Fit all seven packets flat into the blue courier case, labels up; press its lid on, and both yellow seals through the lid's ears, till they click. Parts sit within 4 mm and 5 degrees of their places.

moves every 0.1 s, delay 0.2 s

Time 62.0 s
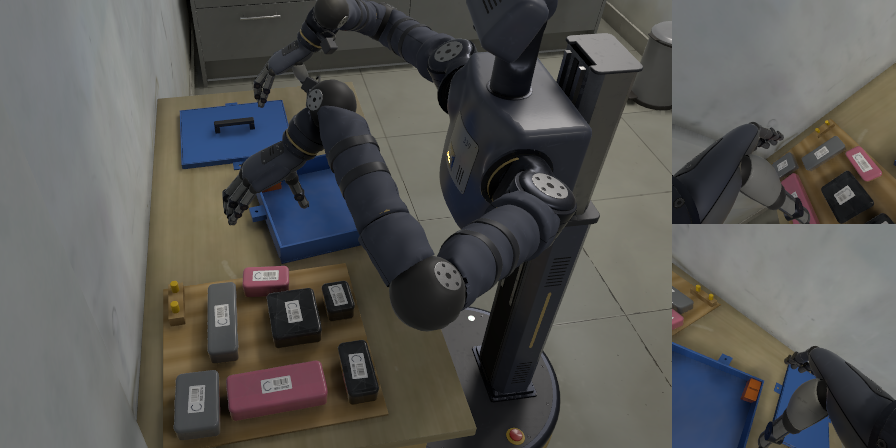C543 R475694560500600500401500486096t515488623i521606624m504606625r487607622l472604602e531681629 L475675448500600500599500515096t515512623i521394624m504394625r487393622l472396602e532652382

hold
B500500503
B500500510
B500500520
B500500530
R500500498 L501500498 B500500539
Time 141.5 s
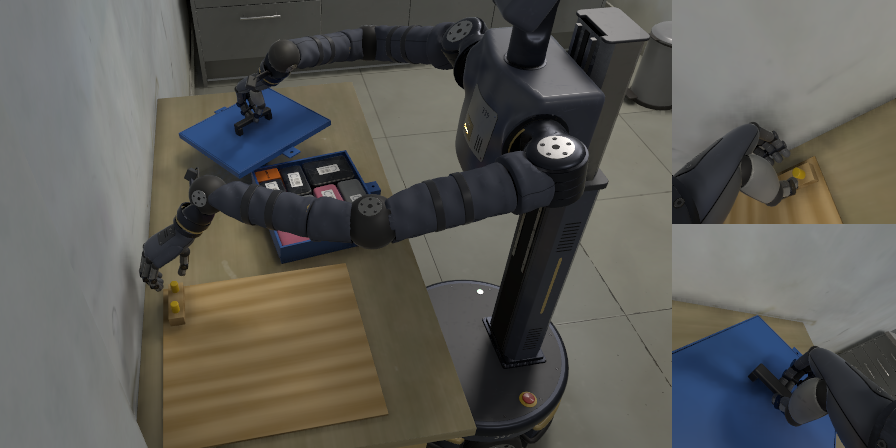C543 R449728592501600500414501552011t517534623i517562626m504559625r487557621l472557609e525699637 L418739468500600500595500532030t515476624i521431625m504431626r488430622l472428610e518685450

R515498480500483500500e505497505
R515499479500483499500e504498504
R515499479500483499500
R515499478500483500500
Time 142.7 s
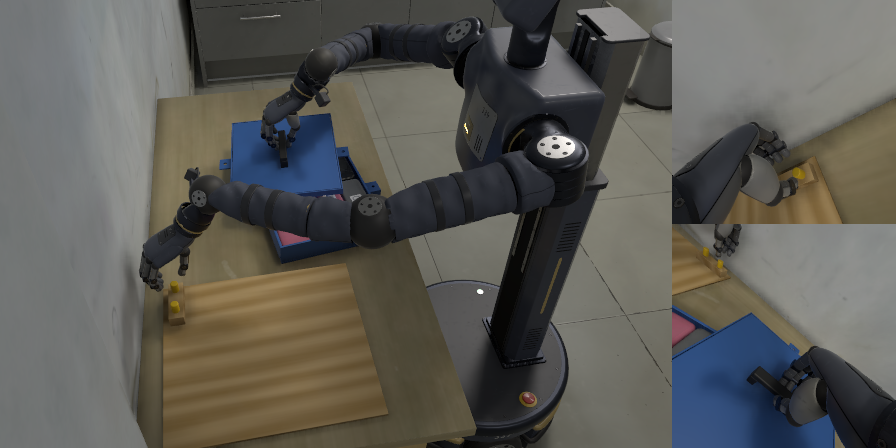C543 R471728562501600502403502474012t514533623i517560625m504559625r488558621l472557609e527699639 L418739468500600500595500532030t515476624i521431625m504431626r488430622l472428610e518685450

R530499456e477512469
R525500464i498485494
R517501476t502532486i497489496
R510501487
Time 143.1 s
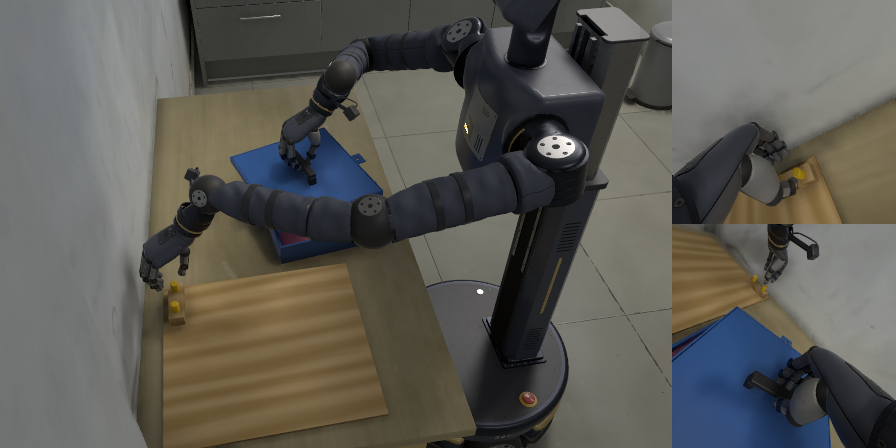C543 R484728543500600502409501460012t512532624i523557625m504560625r488561622l472557609e520704629 L418739468500600500595500532030t515476624i521431625m504431626r488430622l472428610e518685450

Rt503531487i498487495m500491496
hold
R500499500t503529487i499485494
Rr500495498
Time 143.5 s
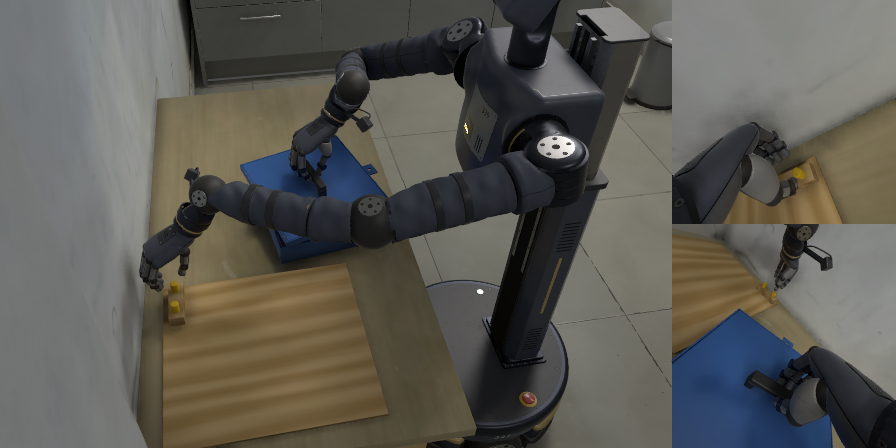C543 R489729536500600502408501460012t512532624i521559625m504560625r488561622l472557609e516707622 L418739468500600500595500532030t515476624i521431625m504431626r488430622l472428610e518685450

R500500499501503500500t502528488i500485494
R498501496503508501500 L501500499
R497503495503509501500
R498505496503505500500t503529487
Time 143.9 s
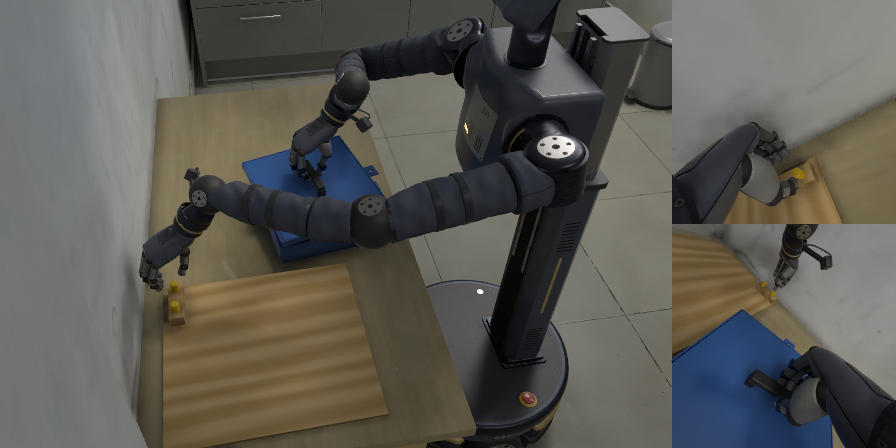C543 R489729536501600502408501462012t513532624i521559625m503560625r487560622l472557609e516707621 L418739468500600500595500532030t515476624i521431625m504431626r488430622l472428610e518685450

R500507499503501500500 L500499501
R500508500502500500500
R501508501501500499500
R502506502
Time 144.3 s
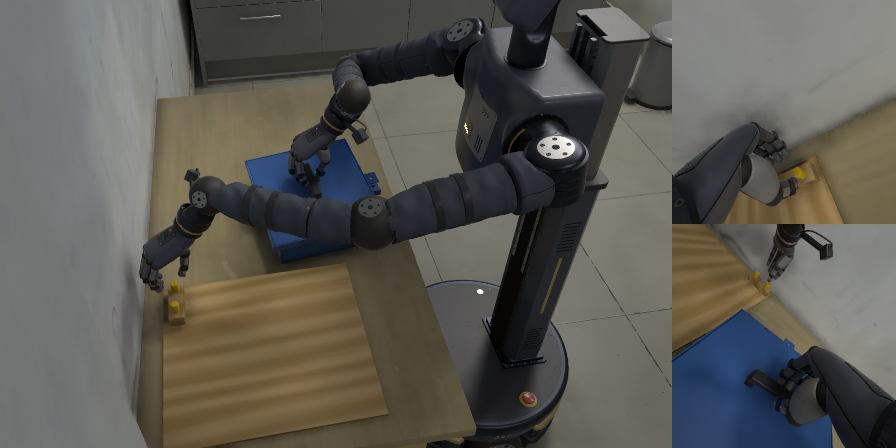C543 R488732535500600507405502469012t514532624i522559625m503560625r487560622l472557609e513709616 L418739468500600500595500532030t515476624i521431625m504431626r488430622l472428610e518685450

R502503504
R503500505
R503499505
R503500504
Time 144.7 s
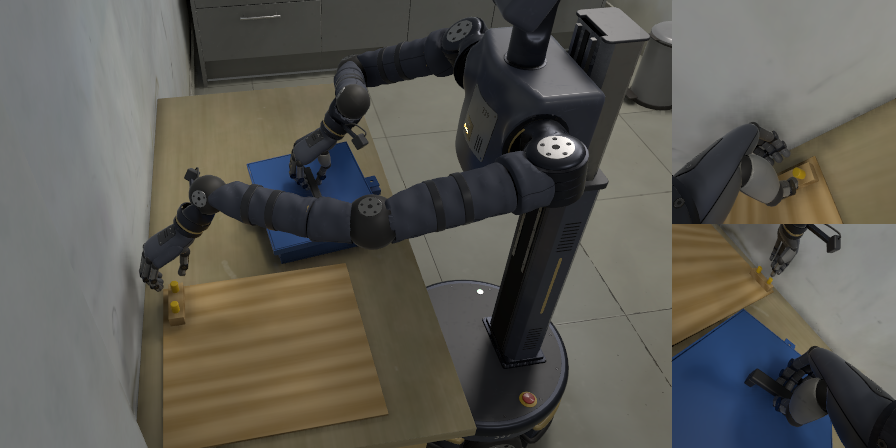C543 R489735536501600508405504469012t514533624i522560625m503560625r487560622l472557609e515710617 L418739468500600500595500532030t515476624i521431625m504431626r488430622l472428610e518685450

R502500503
R501500502499500501500
R501501502498500502500
R501503502497500502500t504529487
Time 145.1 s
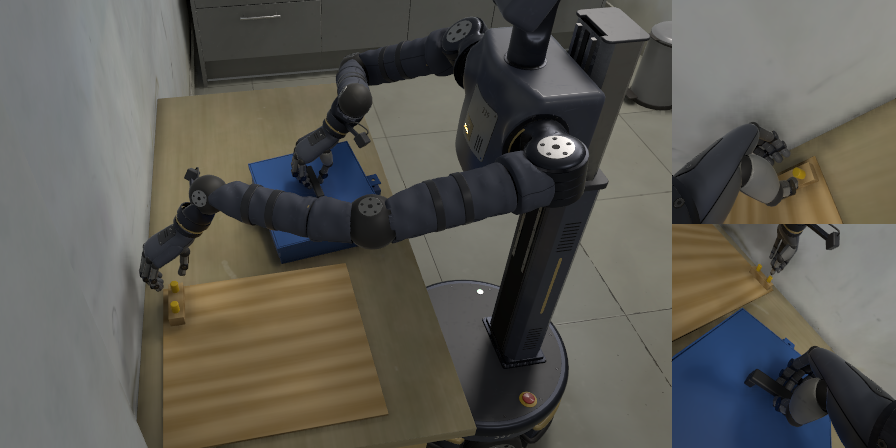C543 R490735538501600507405503469012t514533624i522559625m503560625r487560622l472557609e516710619 L418739468500600500595500532030t515476624i521431625m504431626r488430622l472428610e518685450

R501503501497500501500
R500501500497500501500
hold
hold
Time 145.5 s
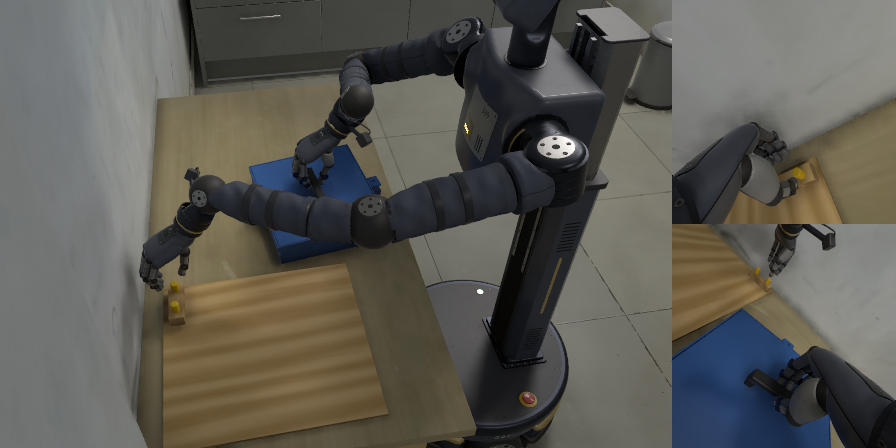C543 R490736538499600504405500469012t514533624i522559625m503560625r487560622l472557609e518711622 L418739468500600500595500532030t515476624i521431625m504431626r488430622l472428610e518685450

R500502499t505533484i498482492m501489495r500495498
R500504499t505536482i498481491m501489494 L500500499
R500506499t506537481i498480491m501488494
R500510499
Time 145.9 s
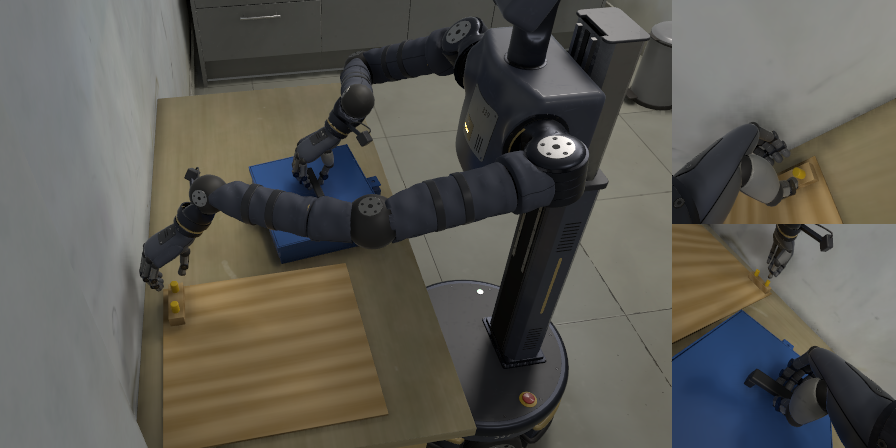C543 R490736538498600502405499469012t514533624i522559625m504560625r487560622l472557609e519711623 L418739468500600500595500532030t515476624i521431625m504431626r488430622l472428610e518685450

R500513500500501500500
R500516500t507537481i501479491m501489496r501495498
R500519500
R500522501
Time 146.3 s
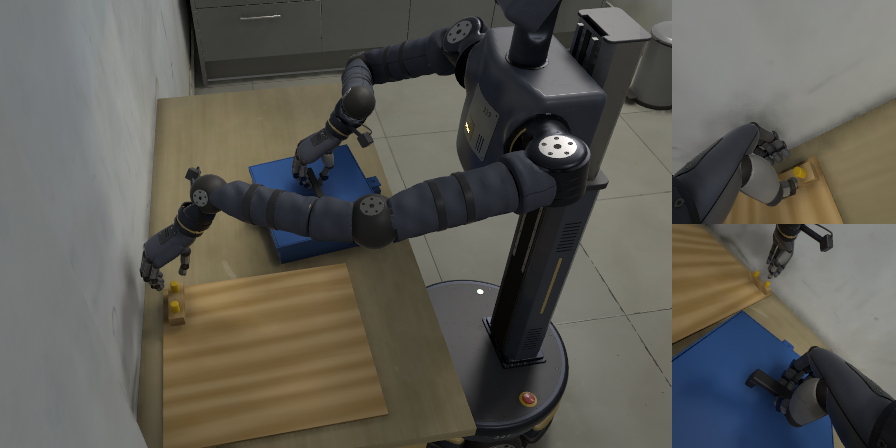C543 R490737538497600501405497469011t513533623i518559625m504560624r487560621l472557609e519711623 L419738468500600500595500532030t515476624i521431625m504431626r488430622l472428610e518685450

hold
hold
R499516501
R500511501
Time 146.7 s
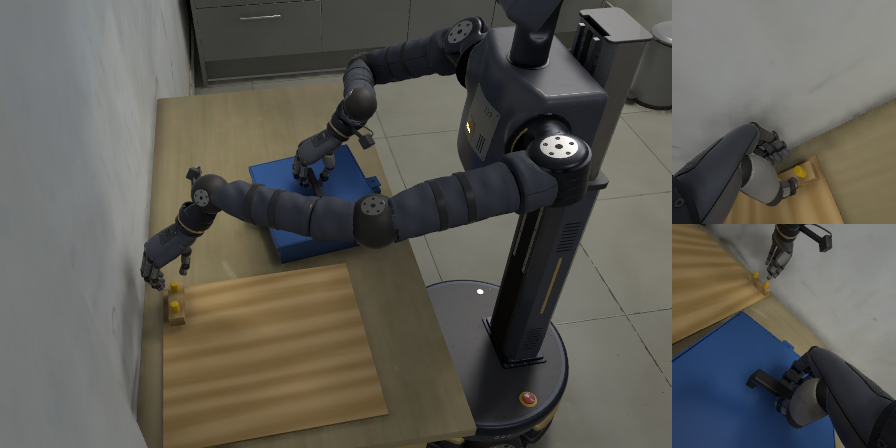C543 R490737537496600501405496469011t512533623i516559624m504559624r487560621l472557609e520712623 L419738468499600500595500532030t515476624i521431625m504431626r488430622l472428610e518685450

R500506502 L497502501
R500503502e500498503
R500501502e499496502
R500500501
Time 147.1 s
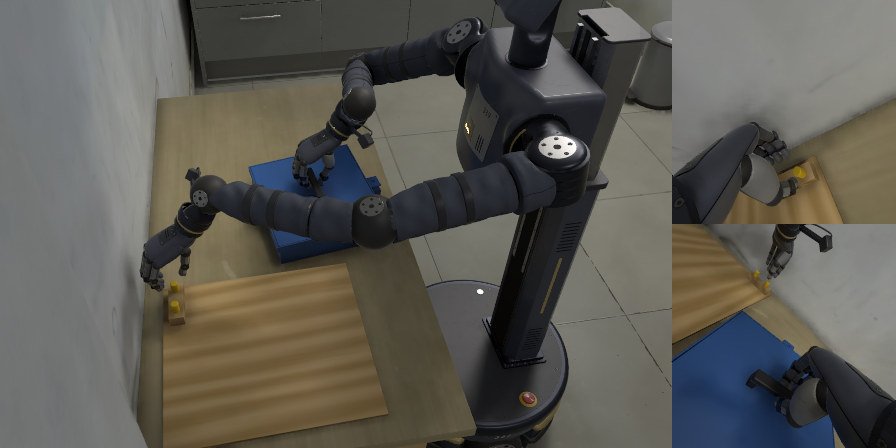C543 R490737538497600501405498469012t512532623i516559624m504559625r487560621l472557609e519712623 L418739468500600500595500532030t515476624i521431625m504431626r488430622l472428610e518686450

R500502501
R500504501
hold
hold
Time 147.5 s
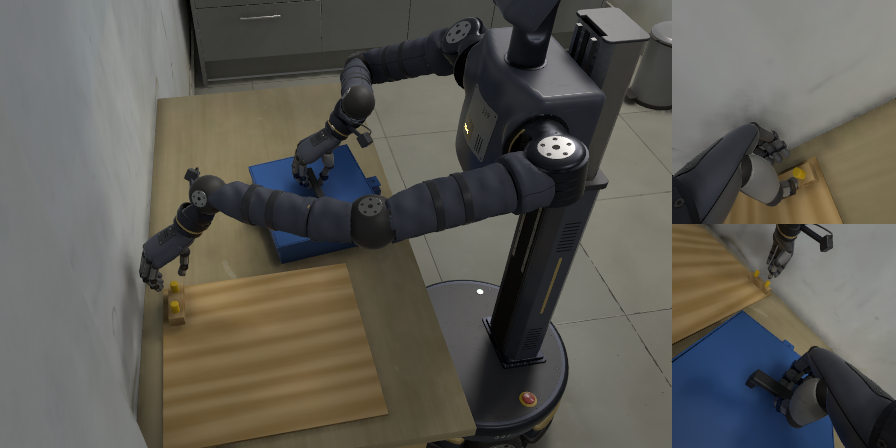C543 R490737538498600501405498469012t513532623i517559624m504559625r487560621l472557609e519711623 L418739468500600500595500532030t515476624i521431625m504431626r488430622l472428610e518685450

hold
R500502501
hold
R500505501
R500508501
R500512501
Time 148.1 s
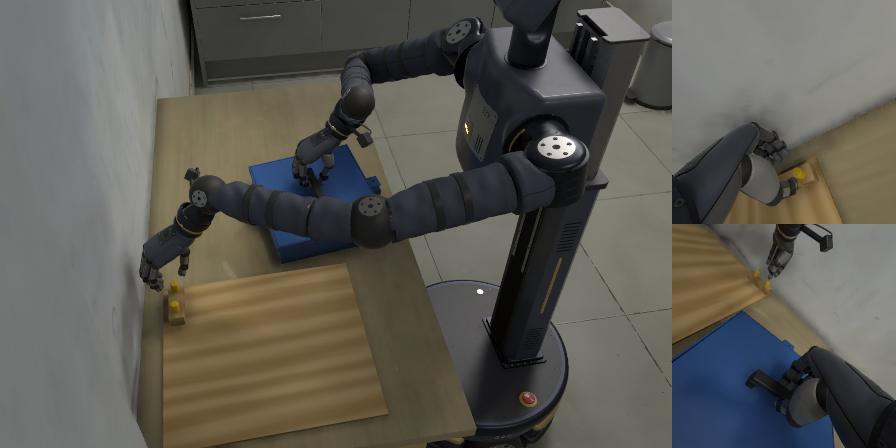C543 R490737538498600501405498469012t513532623i517559624m504559625r487560621l472557609e519711623 L418739468500600500595500532030t515476624i521431625m504431626r488430622l472428610e518685450

R500516501
R500520501 L499502499
R500524501501500498500
R500525501
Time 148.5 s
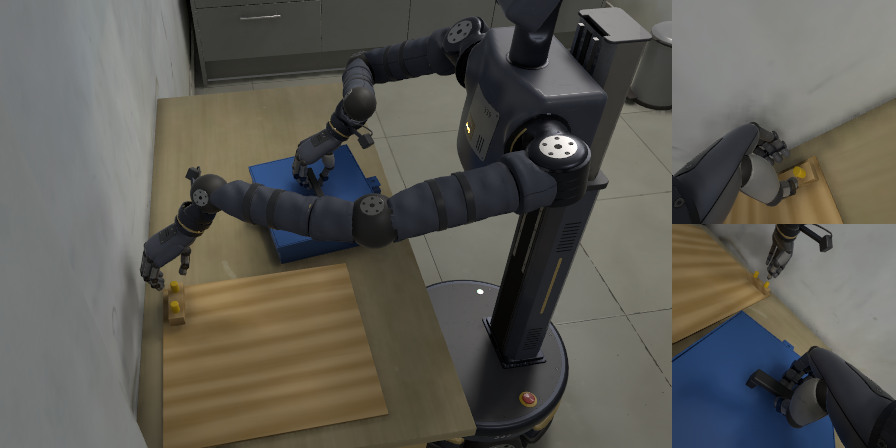C543 R490737538496600501405496469011t512532623i517558624m504559625r487560621l472557609e519711623 L419738468500600500595500532030t515476624i521431625m504431626r488430622l472428610e518685450

R500523502
R500514502r501496499l500498500
R499496501t506531484i503484493m500494498l501495499
R499491500
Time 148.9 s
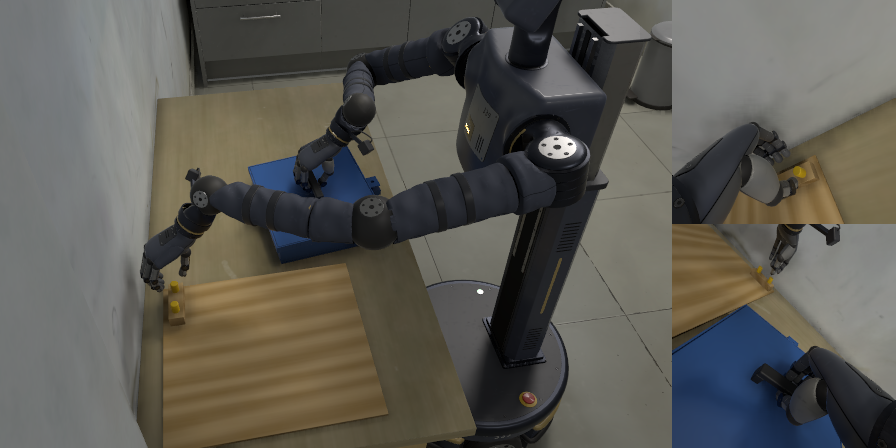C543 R490741538497600502405498468000t514541620i517553622m505551622r488556620l472561610e520713623 L418739468500600500595500532030t515476624i521431625m504431626r488430622l472428610e518686450

R500488501i503483493r500498500l501494498 L500499501
R500489501t505530484
R499493501
R499497501i502480491r500496499l500495499
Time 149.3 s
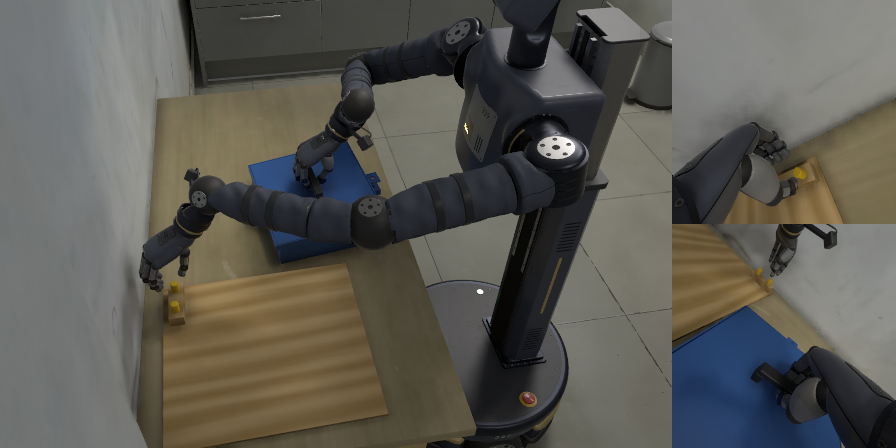C543 R490738538498600502405499468000t515541621i517554623m504551622r488557621l472562610e520712623 L418739468500600500595500532030t515476624i521431625m504431626r488430622l472428610e518685450

R500501501 L501500501
hold
hold
hold
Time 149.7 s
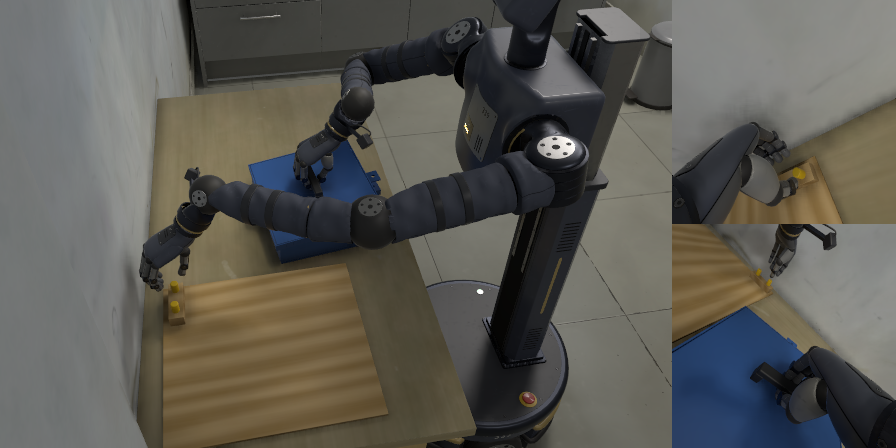C543 R490738538498600502405499468000t516541621i518554624m504550622r488556621l473562610e519711623 L418739468500600500595500532030t515476624i521431625m504431626r488430622l472428610e518685450

R500498501
R500497501 L500500500
R500500501
R500504501
R500507501
R500509501
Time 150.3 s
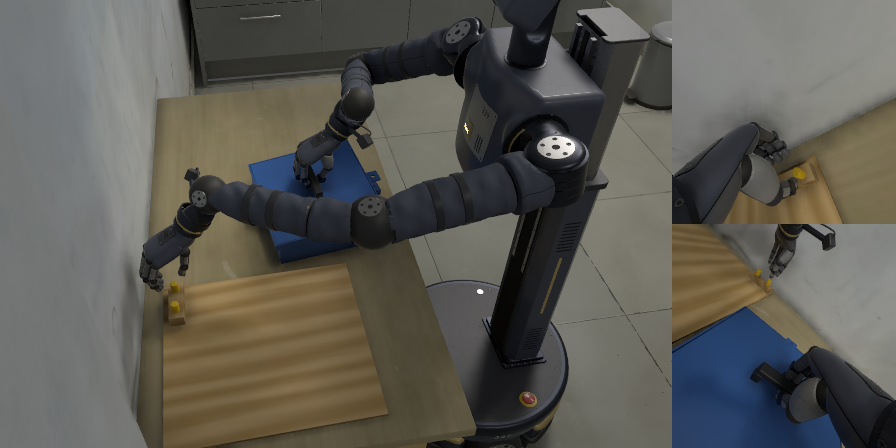C543 R490738538498600502405499468000t516541621i518554624m504550622r488556621l473562610e520712623 L418739468500600500595500532030t515476624i521431625m504431626r488430622l472428610e518685450

R500512500
R500514500 L500500499
R500514500
R500513500t505532482m500495497r500496499
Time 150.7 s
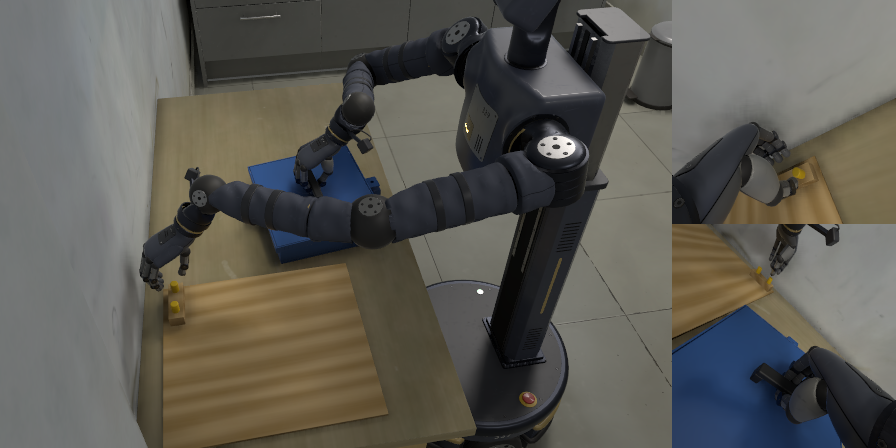C543 R490741538497600501405497469000t515541621i518554623m504550622r488556621l473562610e521713624 L418738468500600500595500532030t515476624i521431625m504431626r488430622l472428610e518685450

R500505500
R500497500e495496499
R500492500
R500488500 L501498500
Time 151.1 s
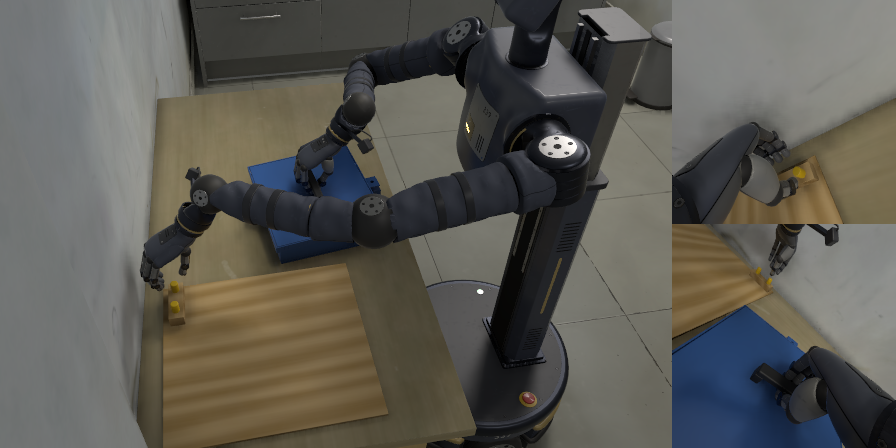C543 R490741538497600501405498469000t515541621i518554623m504550622r487555621l473562610e521713624 L418739468500600500595500532030t515476624i521431625m504431626r488430622l472428610e518686450

R501489500
R500492501 L500499501
R499497501
R499501501
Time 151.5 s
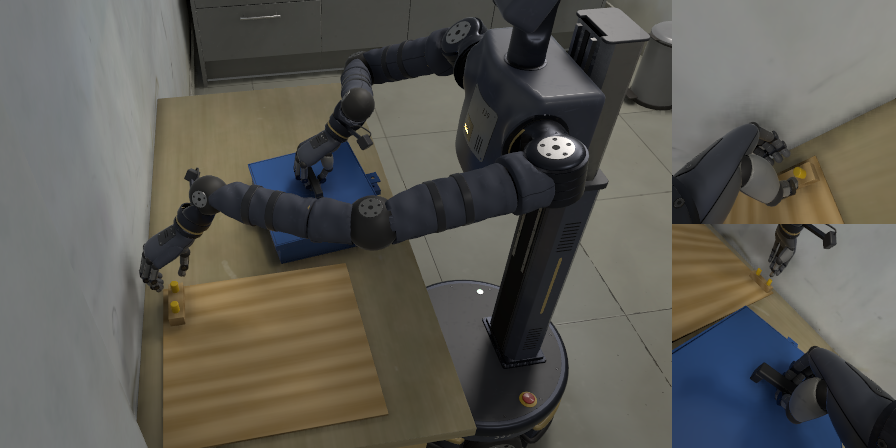C543 R490738538498600502405499468000t515541621i518554624m504550622r487555621l473562610e519711623 L418739468500600500595500532030t515476624i521431625m504431626r488430622l472428610e518686450

R500501501
Ri501480491m501495498r501495498 L501500500
hold
hold
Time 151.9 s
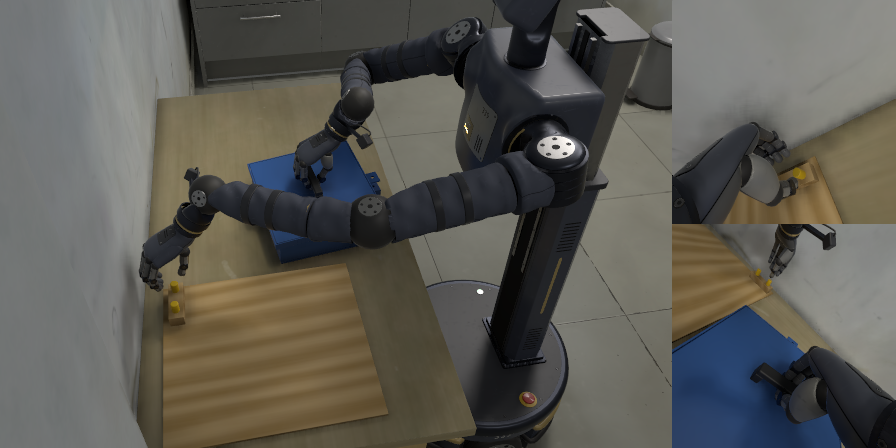C543 R490738538498600502405499468000t516541621i518554624m504550622r487555621l473562610e519711623 L418739468500600500595500532030t515476624i521431625m504431626r488430622l472428610e518685450

R502496499502500502500
R503493496503498504500
R501495495503499503500
R499498495 L501500499
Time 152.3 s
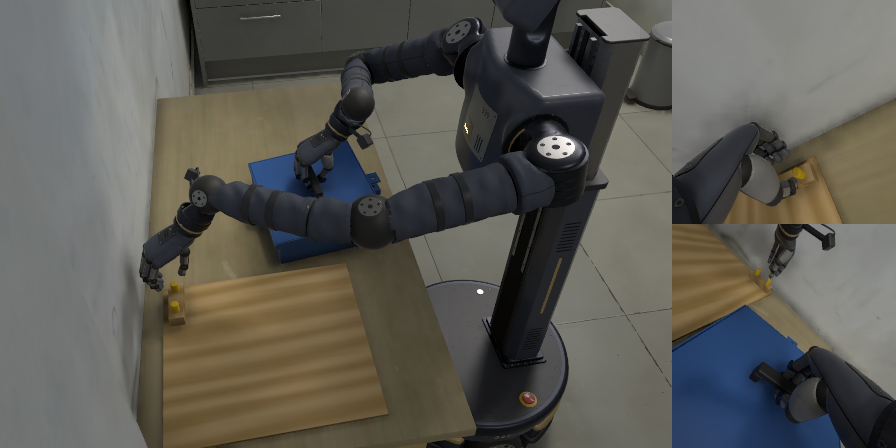C543 R490738538497600503405498468000t517541621i521553624m504549622r488555621l474561610e519711623 L418739468500600500595500532030t515476624i521431625m504431626r488430622l472428610e518686450

R499499496
hold
R500499500
hold
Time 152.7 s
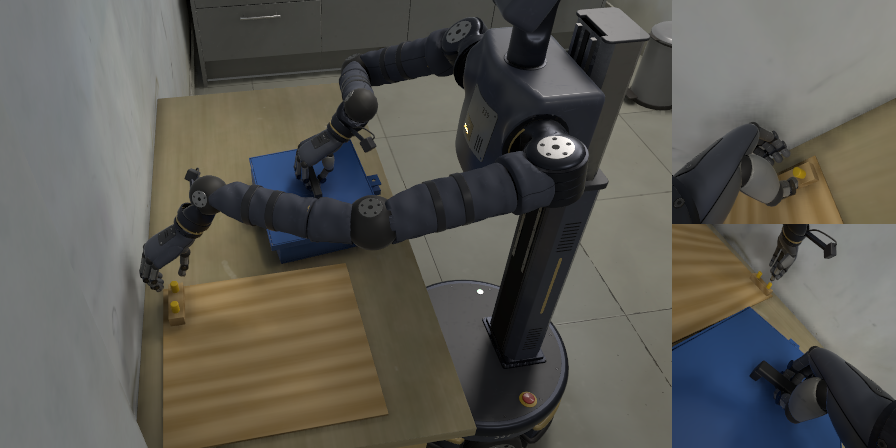C543 R490737536494600505406496467000t518541621i521554624m504549622r488554621l474560609e517711620 L418739468500600500595500532030t515476624i521431625m504431626r488430622l472428610e518686450

hold
Rt501532482i498479490r500497499
R500500500500498500500 L500499500
R500501501499495499500
R500502502499494499500
R501503503 L500500501
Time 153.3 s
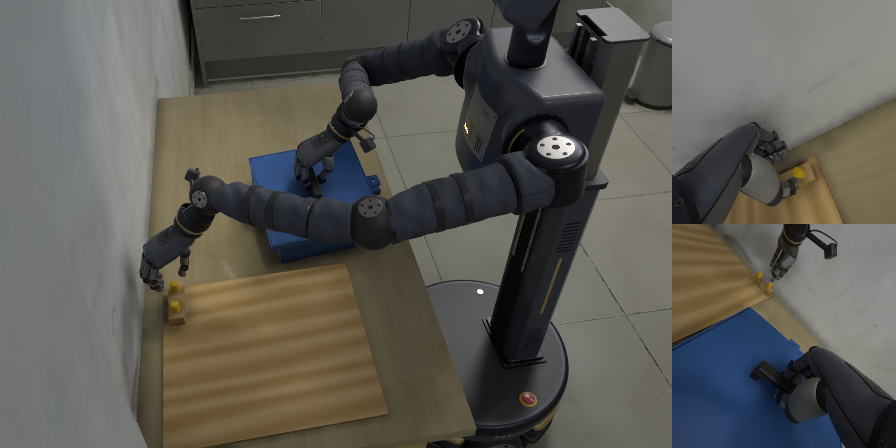C543 R489737536494600505406496466000t517541621i521554624m504549622r488553621l474560609e517711620 L418739468500600500595500532030t515476624i521431625m504431626r488430622l472428610e518686450

R501503502
hold
hold
hold
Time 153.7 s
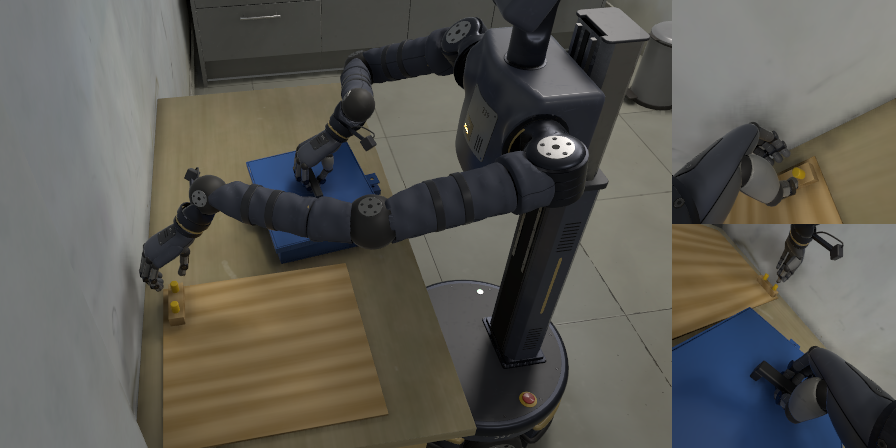C543 R490738537495600504408497461000t517541621i521554624m504549622r488553621l474560609e519711623 L418739468500600500595500532030t515476624i521431625m504431626r488430622l472428610e518686450

R502499502
R503500504499500500500
R503501505
R503501504499500500500
R502501503499500501500
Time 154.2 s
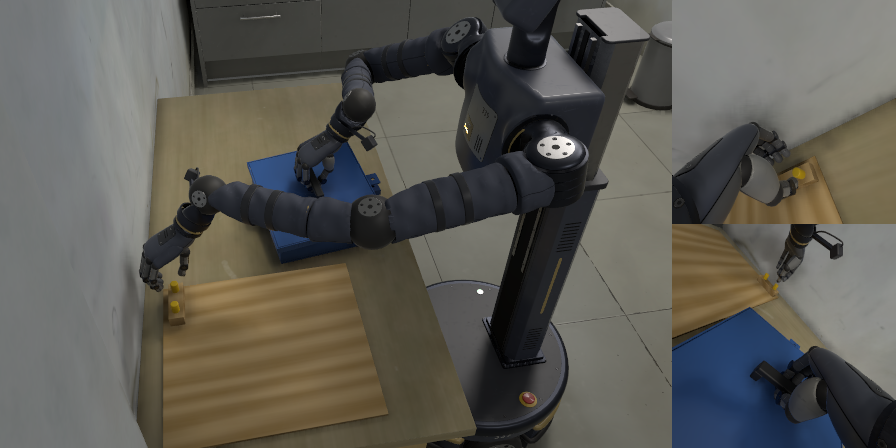C543 R490739538495600503408497461000t517541621i521554624m504549622r488553621l474560609e520711624 L418739468500600500595500532030t515476624i521431625m504431626r488430622l472428610e518686450

R501502502498500501500
R501503502498500501500
R501502502498500501500
R501502502498500501500t500532482m501495497l500497499
